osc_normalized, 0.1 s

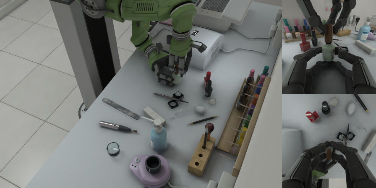R 442 -170 854, 1 1 -100, -3 -100 -1, 0, tips 19 -4 146, 18 8 147, -18 13 147, -18 -15 146. L 418 -167 780, 85 -50 -18, -51 -86 0, 25, tips 19 19 146, 18 -22 146, -18 -5 140, -18 5 140. Camera 745 -928 1619, -37 56 -74, 88 47 -8

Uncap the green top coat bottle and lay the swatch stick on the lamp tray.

[0.000, 0.000, 0.000, 0.000, 0.000, 0.000, 1.00, 0.000, -0.005, -0.006, 0.000, 0.000, 0.000, 0.000, 0.000, 0.000, 0.000, 0.000, 0.000, 0.000, 0.000, 0.000, 0.000, 0.000, 0.000, 0.80, 0.000, 0.064, 0.019, 0.000, -0.100, 0.038, 0.000, -0.057, 0.032, 0.000, 0.051, 0.032]
